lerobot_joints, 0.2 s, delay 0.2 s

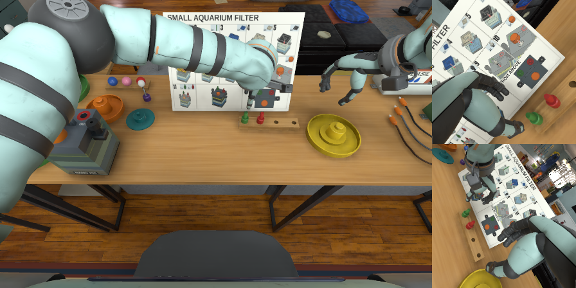R joints 94 96 -88 127 100 -54 44, 431 -268 231, 0 0 -100, 89 45 0, 37, tips 13 15 104, 20 64 105, 5 64 105. L joints 103 16 -98 78 86 -73 111, 525 -99 127, 0 0 -100, -100 9 0, 47, tips 13 -9 104, 20 -69 105, 5 -69 105. Torso joints 351. Base. Head 0 54. Camera 91 -3 543, 55 0 -84, 0 -100 0
{"right_j1.pos": 93.6, "right_j2.pos": 96.4, "right_j3.pos": -88.0, "right_j4.pos": 126.9, "right_j5.pos": 100.4, "right_j6.pos": -53.8, "right_j7.pos": 43.6, "right_grip.pos": 46, "right_thumb_x.pos": 12.9, "right_thumb_y.pos": 14.5, "right_thumb_z.pos": 104.4, "right_index_x.pos": 20.4, "right_index_y.pos": 63.9, "right_index_z.pos": 105.4, "right_middle_x.pos": 5.4, "right_middle_y.pos": 63.9, "right_middle_z.pos": 105.1, "left_j1.pos": 102.9, "left_j2.pos": 16.0, "left_j3.pos": -97.6, "left_j4.pos": 78.1, "left_j5.pos": 85.6, "left_j6.pos": -73.2, "left_j7.pos": 110.9, "left_grip.pos": 59, "left_thumb_x.pos": 12.7, "left_thumb_y.pos": -9.1, "left_thumb_z.pos": 104.4, "left_index_x.pos": 20.0, "left_index_y.pos": -69.0, "left_index_z.pos": 105.4, "left_middle_x.pos": 5.1, "left_middle_y.pos": -69.0, "left_middle_z.pos": 105.3, "t1.pos": 350.6, "forward.pos": 0.0, "left.pos": 0.0, "turn_left.pos": 0.0, "pan.pos": 0.1, "tilt.pos": 54.5}

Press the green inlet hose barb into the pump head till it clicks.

{"right_j1.pos": 93.5, "right_j2.pos": 96.4, "right_j3.pos": -88.0, "right_j4.pos": 126.9, "right_j5.pos": 100.3, "right_j6.pos": -53.6, "right_j7.pos": 43.5, "right_grip.pos": 45, "right_thumb_x.pos": 13.1, "right_thumb_y.pos": 14.6, "right_thumb_z.pos": 104.4, "right_index_x.pos": 20.4, "right_index_y.pos": 64.0, "right_index_z.pos": 105.4, "right_middle_x.pos": 5.3, "right_middle_y.pos": 63.9, "right_middle_z.pos": 105.1, "left_j1.pos": 101.2, "left_j2.pos": 13.8, "left_j3.pos": -99.2, "left_j4.pos": 76.1, "left_j5.pos": 83.3, "left_j6.pos": -72.3, "left_j7.pos": 112.9, "left_grip.pos": 59, "left_thumb_x.pos": 12.4, "left_thumb_y.pos": -8.8, "left_thumb_z.pos": 104.4, "left_index_x.pos": 20.2, "left_index_y.pos": -69.8, "left_index_z.pos": 105.4, "left_middle_x.pos": 4.6, "left_middle_y.pos": -68.8, "left_middle_z.pos": 105.5, "t1.pos": 350.8, "forward.pos": 0.0, "left.pos": 0.1, "turn_left.pos": 0.0, "pan.pos": -0.1, "tilt.pos": 54.4}
